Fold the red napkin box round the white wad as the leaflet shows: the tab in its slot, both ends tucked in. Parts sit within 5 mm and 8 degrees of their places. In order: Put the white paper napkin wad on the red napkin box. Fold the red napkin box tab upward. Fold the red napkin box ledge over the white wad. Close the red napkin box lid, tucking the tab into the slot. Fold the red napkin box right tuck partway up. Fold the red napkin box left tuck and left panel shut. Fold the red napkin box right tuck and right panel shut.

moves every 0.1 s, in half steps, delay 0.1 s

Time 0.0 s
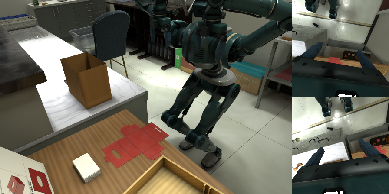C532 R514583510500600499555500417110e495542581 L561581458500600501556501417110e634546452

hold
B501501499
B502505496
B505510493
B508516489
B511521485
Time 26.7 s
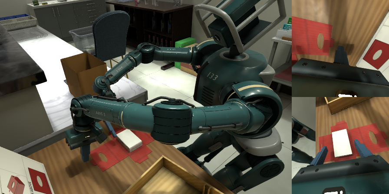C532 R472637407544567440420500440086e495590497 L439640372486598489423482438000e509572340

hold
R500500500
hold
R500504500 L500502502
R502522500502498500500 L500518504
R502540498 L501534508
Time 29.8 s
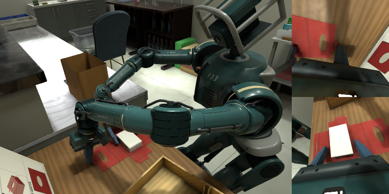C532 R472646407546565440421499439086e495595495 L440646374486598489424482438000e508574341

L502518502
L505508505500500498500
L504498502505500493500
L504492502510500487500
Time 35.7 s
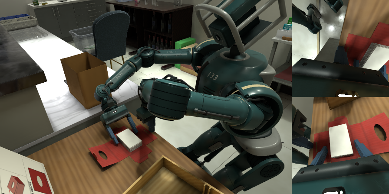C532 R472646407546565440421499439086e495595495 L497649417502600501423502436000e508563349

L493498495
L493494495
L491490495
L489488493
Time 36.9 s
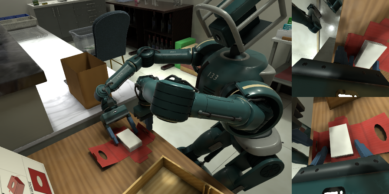C532 R472646407546566440421499439086e495595495 L495644415502600502423503437000e510562347

L480510485
L481508488
L483510488
L487514490
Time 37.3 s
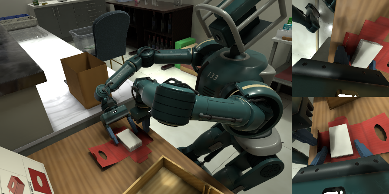C532 R472646407546565440421499439086e495595495 L492645412502600501423502436000e510564345

L493516495
L496518498
L498518500
hold
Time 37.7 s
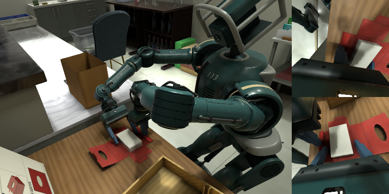C532 R472646407546565440421499439086e495595495 L490648411501600501423502436000e509565344

hold
R500510504504500500483
R495498505506500503500
R487494521511498505500 L500508500
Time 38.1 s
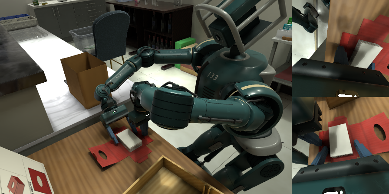C532 R471646407545566440420499439079e495595495 L490648411501600501423502436000e509565345

R476492535515500510500
R462498546520500517500
R464504546522500517500
R476512531518500514500
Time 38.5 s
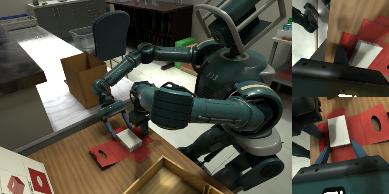C532 R465645416538578450421500439069e495588496 L490648411501600501423502436000e509565344

R488520515513500510500 L500506500
R496524503 L504496502e503490504
R498530502 L507486507
R498530502 L511480511
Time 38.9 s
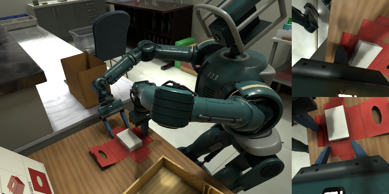C532 R464646417535582454421499439069e495587496 L491647411501600501423502436000e510565345

L513484512
L513496512
L511508509
L503520504
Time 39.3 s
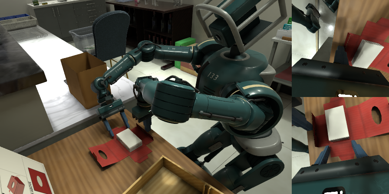C532 R464646417535581453421499439069e495587496 L494645414501600501423502436000e510562346

L498524500
L494520497
L491512495
L489506495
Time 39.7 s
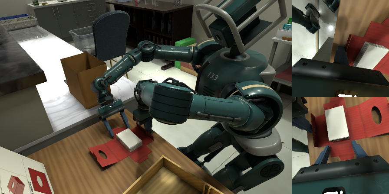C532 R464646417535581453421499439069e495587496 L494649414501600501423502436000e509564347

L489502495
L491500495
L492498497
L492490497
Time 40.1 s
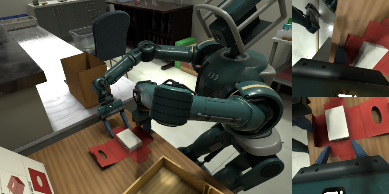C532 R464646417535581453421499439069e495588496 L493649413502600501423502437000e509565346

L493484495
L491480495
L489480493
L485482490
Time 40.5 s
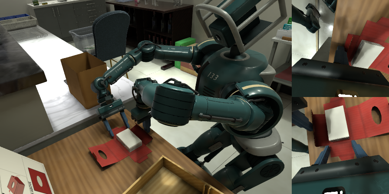C532 R464646417535581453421499439069e495587496 L493645413502600502423502437000e510564345

L485484490
L483484488
L481486488e509490495
L480490485
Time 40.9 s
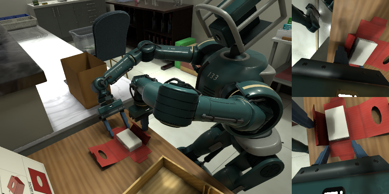C532 R464646417535581453421499439069e495587496 L491641411502600502423503437000e511563344

L481494488
L482500486
L480506485
L478510483
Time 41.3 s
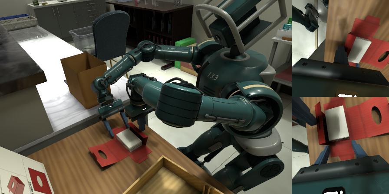C532 R464646417535581453421499439069e495588496 L488640409502600502423502437000e512562342

L478508485
L483506490
L489504493
hold
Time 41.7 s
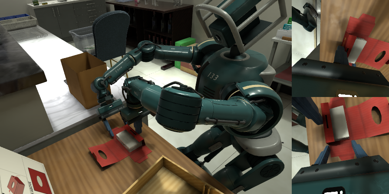C532 R464646417535581453421499439069e495587496 L484641406502600502423502436000e512564341

L496500500
L505496507
R498528502 L513488512
R498514502 L513476512
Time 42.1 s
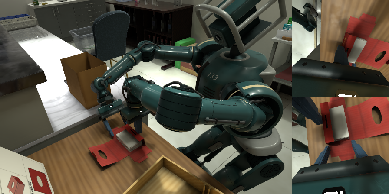C532 R464646417535581453421499439069e495587496 L486639407502600502423502437000e513563341

R500500502 L507468505
R505492505504500498500 L505470495
R511488507504500497500 L504476486
R511490505 L500486484e511490491
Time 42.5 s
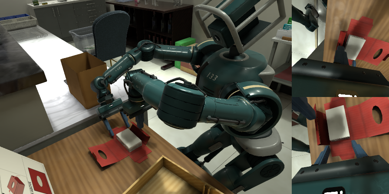C532 R465645418536582455421501439069e495587496 L487634407502600502423502437000e514561340

R506496503 L497496488
L497500494498500502500
hold
L500502500500500500500
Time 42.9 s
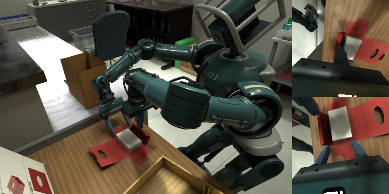C532 R466644419536582456421502439069e496585497 L487632405501600501423502437000e516560339

hold
R500500500500500500535 L495502495
R503500504500502500500 L465500474
R507500509498504500500 L432502447498500502500
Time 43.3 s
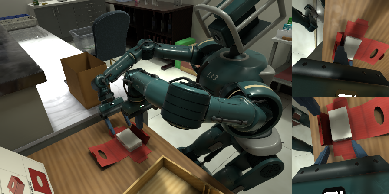C532 R466644419536582456421502439079e496585498 L484633403501600501423502437000e516561338

R509502511 L413504433
R511502509 L411504433498502502500e498520486
R510502503 L414502431498502502500e497518492
R506502499 L413502433e492518497
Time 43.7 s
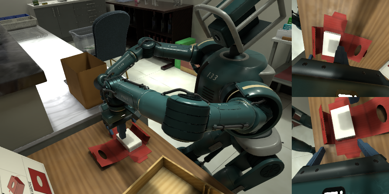C532 R468644421536582454420502440104e496584501 L469633390501600501422501437000e516565335

R507504493 L413504433498500504500e488520503
R507506489 L413506435e483522508
R507506491 L425520440e480526512
R503504494 L439532452498502502500
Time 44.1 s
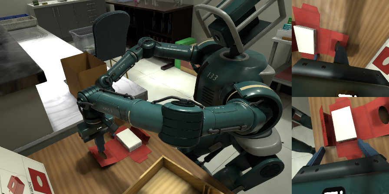C532 R469645419536582454420502440104e496585501 L450635374500600500422500437000e512570335

R502506498 L465542474
R500508500 L487542492
R500514502 L498530502
R500518502
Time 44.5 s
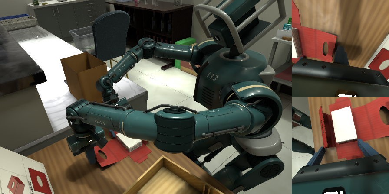C532 R470646419536581454420501440104e496585500 L446643371499600499422499438000e510574336

R500518502
R500518502
hold
hold
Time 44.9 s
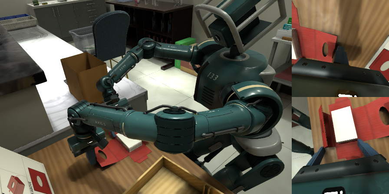C532 R469646419535581453420499440103e496586501 L446643371499600499422498438000e510575336

hold
hold
L496502500
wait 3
R493516495506500497467 L500510500
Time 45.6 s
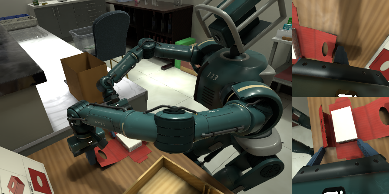C532 R469646419534581453420499440103e496586502 L445643371499600499422499438000e510575337

R485516490 L500516500
R483516488 L500518500
R487518490 L500516502
L502512502
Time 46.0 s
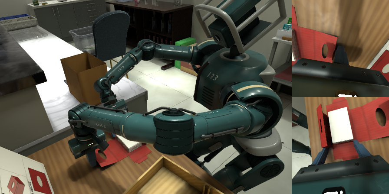C532 R466646416534581453420499440072e496587497 L446646371499600499422498438000e510576336

L502506502
R502518502 L502502500
L500502500
hold
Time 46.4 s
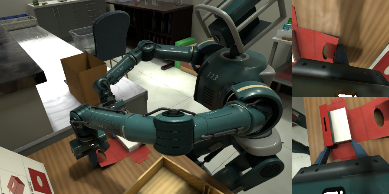C532 R466646416534581453420499440070e496587497 L446647371499600499422498438000e510577336

hold
L502502502
L505500505
L507490507
L511478509
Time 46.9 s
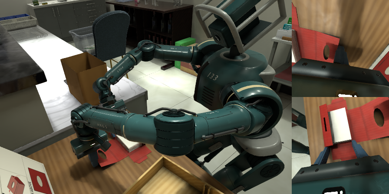C532 R466646416534581453420499440070e496587497 L447647372499600499422498438000e510576336

L516472514e510478497
L522468517e510476497
L528470521e513476495
L533472526
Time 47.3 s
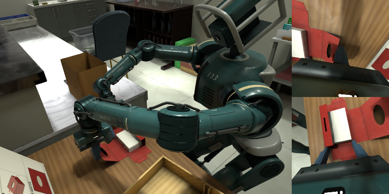C532 R466646416534581453420499440070e495587497 L451639375498600499422498438000e512571335

L537474529
L539474529
L539474529
L541476531
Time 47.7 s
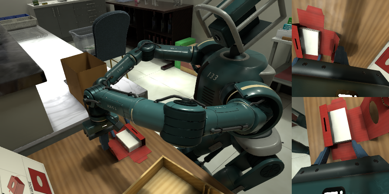C532 R466646416534581453420499440070e495587497 L458634380499600499422498438000e514568334

L543480531
L543484531e510480501
L541490531e510480503
L541496531e505484505
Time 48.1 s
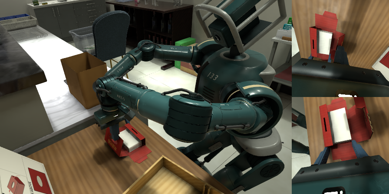C532 R466646416534581453420499440070e496587497 L466629387499600499422498438000e516564334

L537504531e502492504
L533512528e500494504
L529518524
L526520519
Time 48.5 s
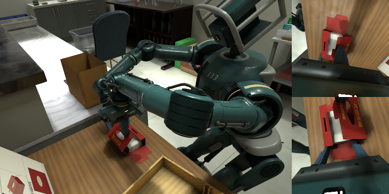C532 R466646416534581453420499440070e495587497 L474630394499600499422498438000e517562335

L520520517
L516518514502500498500
L515516512
L513514510
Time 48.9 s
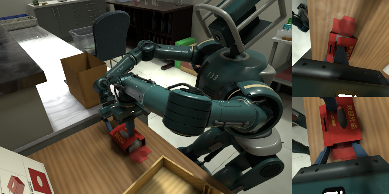C532 R466646416534581453420499440070e495587497 L479634397499600499422499438000e516563336

L507512507
L503510504
L502512502
L502514502
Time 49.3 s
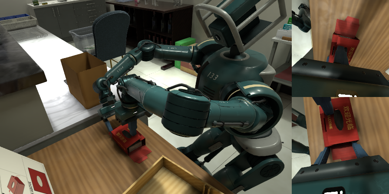C532 R466646416534581453420499440070e495587497 L480636398499600499422499438000e516563336

L502516502
L500516500
hold
hold
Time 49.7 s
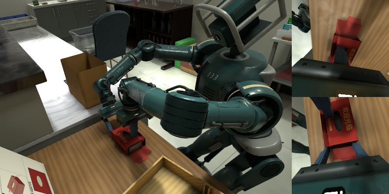C532 R466646416534581453420499440070e495587497 L481639399499600499422499438000e515564336

L500502500
hold
hold
hold
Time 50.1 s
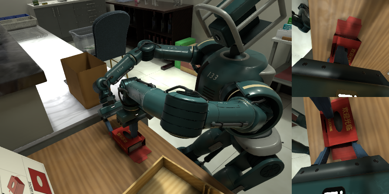C532 R466646416534581453420499440070e495587497 L481639399499600499422499438000e515564336

hold
hold
hold
L498496500
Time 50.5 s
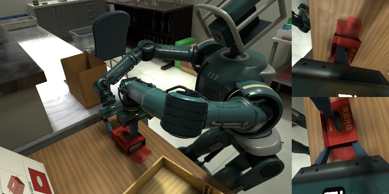C532 R466646416534581453420499440070e495587497 L481639399499600499422499438000e515564336

L498490500
L498486500
L498486500
L496488500e506488503
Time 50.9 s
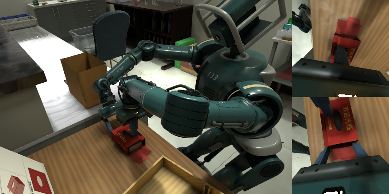C532 R466646416534581453420499440070e495587497 L481636399499600499422499438000e516563336

L496490500
hold
hold
hold
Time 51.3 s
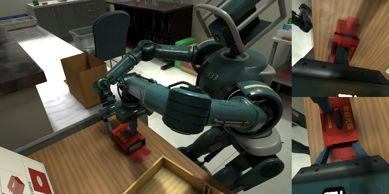C532 R466646416534581453420499440070e495587497 L481634399499600499422499438000e516562336

hold
hold
R502516502507500493500
R502514502509500491500 L500502500
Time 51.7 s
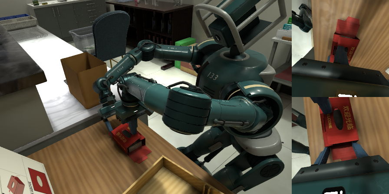C532 R466646416535581453420499440070e495587497 L481634399499600499422499438000e516562336

R500514502509500491500 L500504500
R502516502509500493500
R502516502
hold
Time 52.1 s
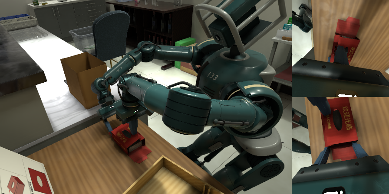C532 R466646416537581455420504440070e495587495 L481635399499600499422499438000e516562336

hold
L498506500
L498510500
L500514500
L500514500
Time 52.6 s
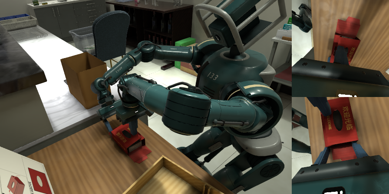C532 R466646416537581456420504440070e495587494 L481635399499600499422499438000e516562336

L500516500
L498516500
hold
hold
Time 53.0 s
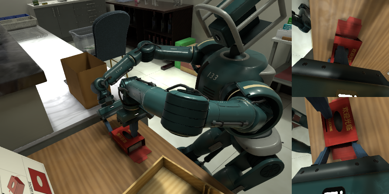C532 R466646416537581456420504440070e495587494 L481638399499600499422499438000e515563337

R504510502502500500504 L494494497
R505502507500500504500 L493484493
R503496512500500502500 L494478487
R494490517500500500500 L497478477
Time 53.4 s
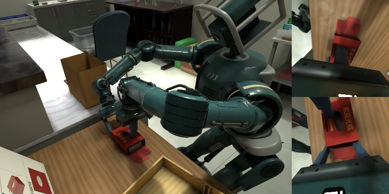C532 R466646417535582455420501440074e496586497 L480636398499600499422499438000e516563336

R488484519 L500486468
R486484518 L504492464
R490488513 L505498474
hold
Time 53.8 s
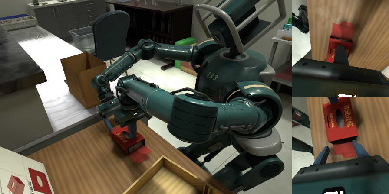C532 R464643420536582455420502440074e496586498 L480634393499600500422499438000e519563331

hold
hold
hold
L500500500
hold
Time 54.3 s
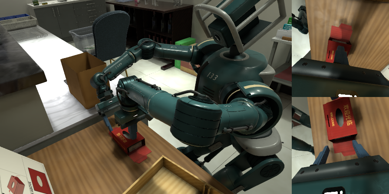C532 R464642421536582455420502440074e496585499 L481634391500600499422499438000e520563330

L502500500
hold
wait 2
R498502502503486506460 L500500496498516500500
R495502505505470513460 L503500492498530500500e505500495
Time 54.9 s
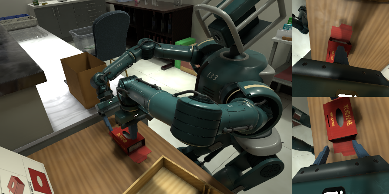C532 R464642421536582455420502440074e496585498 L481634391499600499421499439000e520564330

R493500507506462515460 L505502491500538500500e507502493
R493500507506462515460 L505502493500540500500
R491500507506464515460 L503504492498540500500
R491502507506464515460 L503504490498538500500
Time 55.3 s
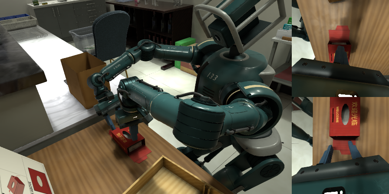C532 R463643422537587469439497421040e496585491 L482634390499600499407499462000e521565328

R491502507506464515464 L505502491498538498500
R493502507506462515500e503490472 L505502491500538498500
R491500507506462515500e505488474 L503502490500538498500
R491500507506464515500e503490476 L503502490498540500500
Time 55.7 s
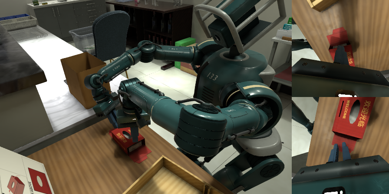C532 R461643424534592482463496407004e496583485 L483634388500600500401500489000e522567326

R489500507506464515500e504492480 L505502493498540500500
R489502505506464517500e504488482 L505502493498538500500
R489500505506464517500 L503502490498538500500
R491500505506462515500 L503502490498538500500
